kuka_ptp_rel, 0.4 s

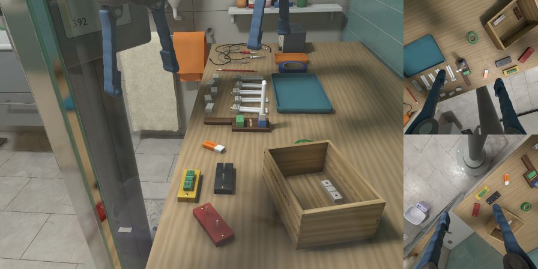R joints 102 37 -83 121 -115 120 -137, 400 -111 1084, 0 0 -100, -2 100 0, 111. L joints 104 55 -89 120 -117 120 -153, 430 237 1073, 0 0 -100, 4 -100 0, 124. Camera 813 -412 1273, -59 61 -53, 74 67 -5

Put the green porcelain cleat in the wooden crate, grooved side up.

R: PTP_REL {A1 -6.98, A2 -4.73, A3 -0.94, A4 -1.89, A5 -4.76, A6 -2.74, A7 17.79}
R: GRIP(69.4)
